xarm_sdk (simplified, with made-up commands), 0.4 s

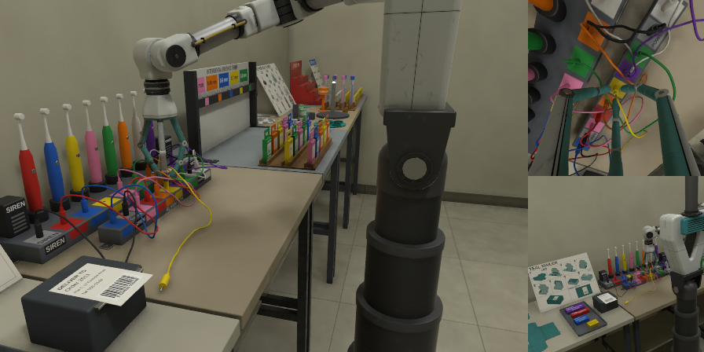R 572 -229 75, 0 0 -100, -100 1 0, 22, tips 0 -17 199, 15 9 200, -15 9 200. Base. Camera 45 644 391, 28 -91 -31, -96 -29 -1
arm.set_servo_cartesian([571.7, -229.4, 74.8, 179.9, -0.2, -90.6])
arm.set_gripper_position(107)
arm.move_thumb(0.0, -17.2, 199.5)
arm.move_index(15.2, 8.9, 199.6)
arm.move_middle(-15.2, 8.8, 199.6)
base.move(0.0, 0.0, 0.0)

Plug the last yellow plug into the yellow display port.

arm.set_servo_cartesian([571.9, -228.6, 118.2, 179.5, 0.9, -95.0])
arm.set_gripper_position(109)
arm.move_index(15.2, 8.8, 199.4)
arm.move_middle(-14.9, 9.0, 199.8)
